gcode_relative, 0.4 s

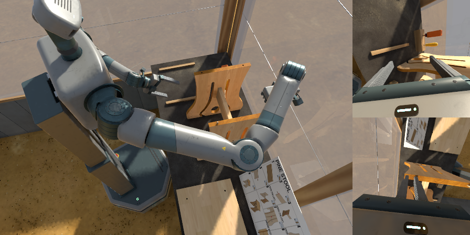R 671 -404 1187, 0 0 -100, -94 34 0, 19. L 448 112 914, 74 -27 -61, 58 -21 79, 128. Base. Camera 79 -661 2099, 22 43 -88, 85 -52 -5

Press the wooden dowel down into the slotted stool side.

T1 G91 G1 X0.5 Y0.6 Z-5.9 A0.0 B0.0 C0.0 S19.1
T2 G91 G1 X0.0 Y0.3 Z0.0 A0.0 B0.0 C0.0 S128.0
